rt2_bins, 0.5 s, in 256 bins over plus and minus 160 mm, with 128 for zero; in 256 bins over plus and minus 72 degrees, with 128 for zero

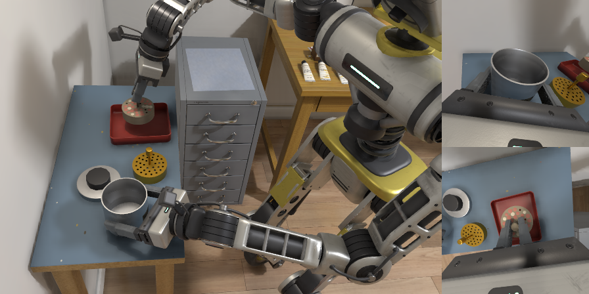R 429 -357 107, 30 -11 -95, -34 -94 0, 14. L 557 -102 44, 61 -75 -26, -78 -63 0, 87. Base. Camera 664 349 695, -41 -57 -71, -86 49 10

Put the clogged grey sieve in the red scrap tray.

0 128 128 121 128 128 128 255 128 128 128 128 128 128 75 128 128 128
